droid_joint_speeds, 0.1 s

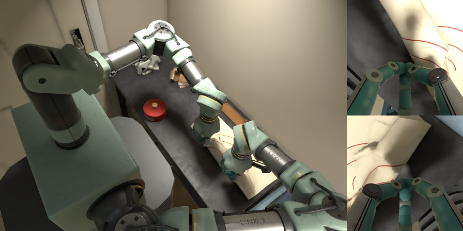R joints 95 34 -112 117 -120 84 58, 423 -143 901, 0 0 -100, -100 -1 0, 0, tips 0 -6 146, 5 3 147, -5 3 146. L joints 89 16 -104 107 -123 92 65, 426 17 898, 1 0 -100, 100 1 1, 0, tips 0 5 146, 5 -3 147, -6 -3 146. Torso joints 390. Base. Camera 36 -342 1732, 34 50 -80, 84 -55 2

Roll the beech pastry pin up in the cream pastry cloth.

[-0.09, -0.02, -0.03, -0.05, -0.07, -0.05, 0.02, 0.81, 0.000, 0.000, 0.000, 0.000, 0.000, 0.000, 0.000, 0.000, 0.000, -0.05, -0.02, -0.02, -0.07, -0.03, -0.03, -0.03, 0.82, 0.000, 0.000, 0.000, 0.000, 0.000, 0.000, 0.000, 0.000, 0.000, 0.000, 0.000, 0.000, 0.00]
